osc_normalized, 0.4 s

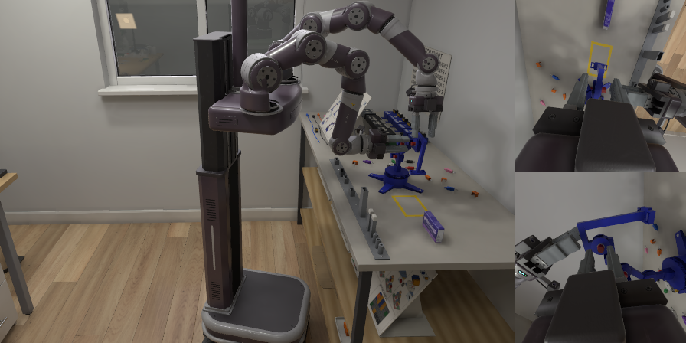R 518 15 224, 96 27 0, -3 9 -100, 26. L 570 -2 271, 6 -20 -98, -96 -27 0, 44. Base. Camera 344 -1365 725, -22 88 -42, 97 24 -1

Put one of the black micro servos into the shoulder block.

[-0.014, -0.488, 0.020, -0.001, 0.001, -0.255, 0.46, -0.277, 0.475, 0.063, 0.044, 0.017, 0.246, 0.06, 0.000, 0.000, 0.000]
